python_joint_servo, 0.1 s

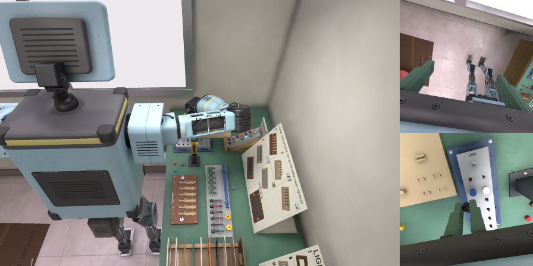R joints 87 81 -110 121 -109 64 -45, 304 -406 80, 1 0 -100, -100 1 -1, 13. L joints -17 146 38 97 137 -83 36, 418 261 475, 0 0 -100, 0 -100 0, 110. Torso joints 512. Base. Camera -574 -401 1146, 63 -2 -77, -3 -100 0
right.servo_j([1.525, 1.411, -1.917, 2.105, -1.908, 1.123, -0.784])
right.gripper.move(0.013)
left.servo_j([-0.304, 2.540, 0.670, 1.699, 2.398, -1.442, 0.627])
left.gripper.move(0.110)
torso.move(0.512)
base.move(0.000, 0.000, 0.000)

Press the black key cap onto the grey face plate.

right.servo_j([1.485, 1.357, -1.913, 2.227, -1.995, 1.155, -0.593])
right.gripper.move(0.000)
left.servo_j([-0.305, 2.541, 0.670, 1.698, 2.398, -1.442, 0.626])
